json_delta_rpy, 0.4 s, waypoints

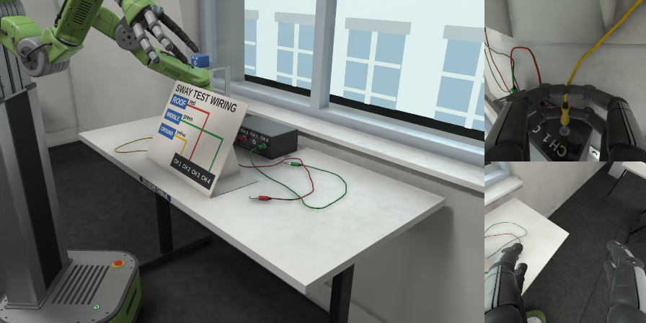R 538 -391 462, 65 -28 -71, -22 -96 18, 126, tips 18 -74 147, 18 74 147, -18 74 147, -18 -74 147. L 585 220 39, 39 -43 -82, -56 60 -58, 0, tips 18 8 131, 18 -5 131, -18 -11 129, -18 12 129. Base. Camera 720 -1330 609, -4 92 -39, 100 4 0

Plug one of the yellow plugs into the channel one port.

{"right": {"position": {"x": -0.4, "y": -0.8, "z": -0.1}, "ring": {"ring_x": 0.0, "ring_y": 0.1, "ring_z": 0.0}}, "left": {"position": {"x": 12.6, "y": 11.5, "z": 2.3}, "rotation": {"roll": 0.1, "pitch": 0.0, "yaw": 0.1}, "thumb": {"thumb_x": 0.0, "thumb_y": -13.1, "thumb_z": -9.4}, "index": {"index_x": 0.0, "index_y": 20.2, "index_z": -15.4}, "middle": {"middle_x": 0.0, "middle_y": 18.6, "middle_z": -12.2}, "ring": {"ring_x": 0.0, "ring_y": -18.4, "ring_z": -11.8}}}
